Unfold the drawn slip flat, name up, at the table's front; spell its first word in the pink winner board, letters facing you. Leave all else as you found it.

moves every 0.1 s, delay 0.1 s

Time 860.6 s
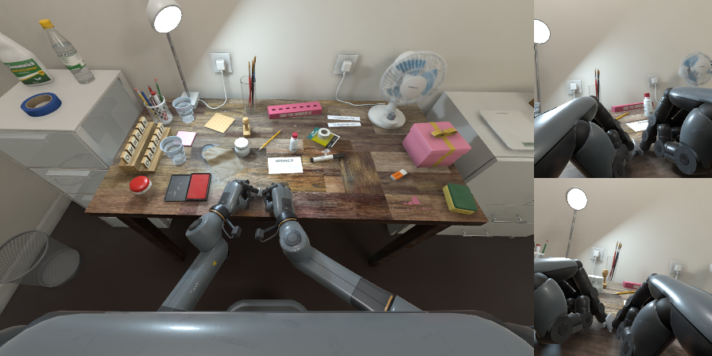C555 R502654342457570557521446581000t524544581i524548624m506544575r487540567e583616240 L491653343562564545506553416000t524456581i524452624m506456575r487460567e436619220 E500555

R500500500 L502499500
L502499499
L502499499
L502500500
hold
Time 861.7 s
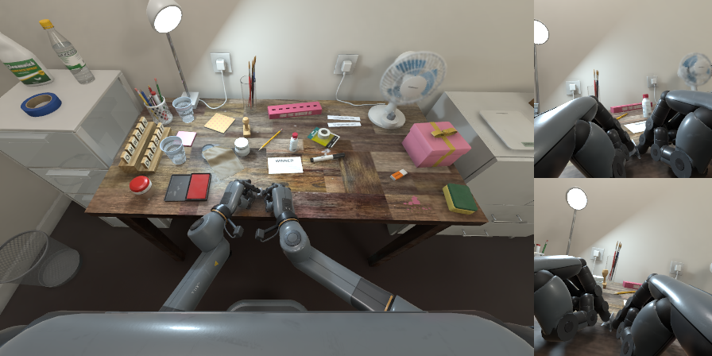C555 R502654342457570557521446581000t524544581i524547624m506544575r487540567e583616240 L492653343562564545505553416000t524456581i523453624m506456575r487460567e436619220 E500555

L499503500i500501500
L499503500
L499502500
L499502500
hold
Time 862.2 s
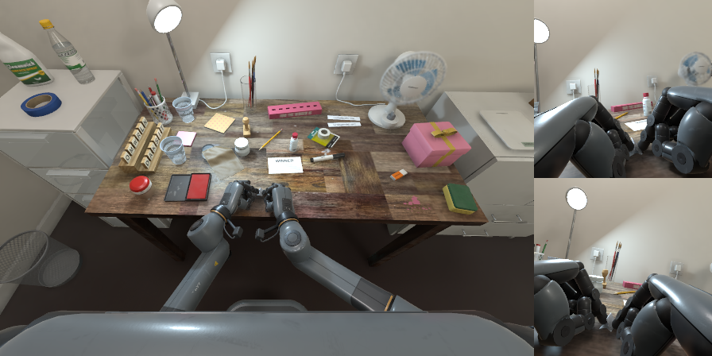C555 R502654342457570557521446581000t524544581i524547624m506544575r487540567e583616240 L491654343562564545505553416000t524456581i524452624m506456575r487460567e437619220 E500555

Ri500499499 L500501501i500502499
hold
L500500500
Li500501500
Ri500501500 Li500499500
Li500501500
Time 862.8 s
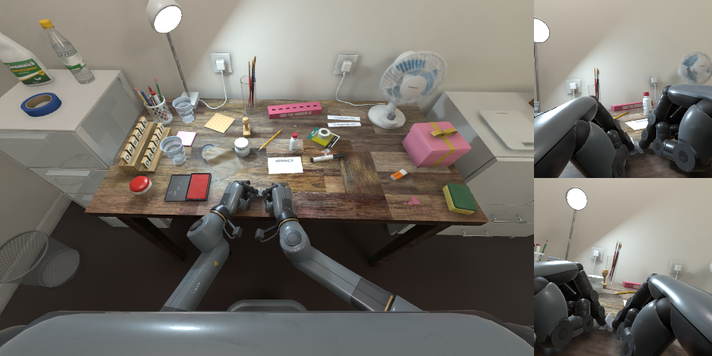C555 R502654342457570557521446581000t524543581i523547624m506544575r487540567e583616240 L491655343562564545505553416000t524456581i523453624m506456575r487460567e437619220 E500555

L501501500
L501502500
L501503500i500502499
hold
Ri500502501 L500503500500500501500
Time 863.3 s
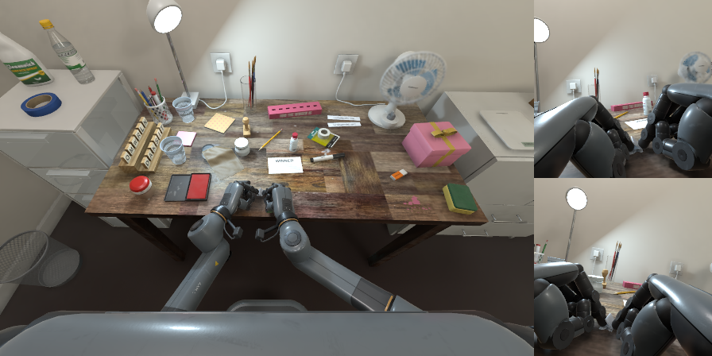C555 R502654342457570557521446581000t524543581i523547624m506544575r487540567e583616240 L491655343562564545506554416000t524456581i523453624m506456575r487460567e438619220 E500555

Li500500501
Ri500501500
L500503501500500500500i500501500
Li500503499
hold
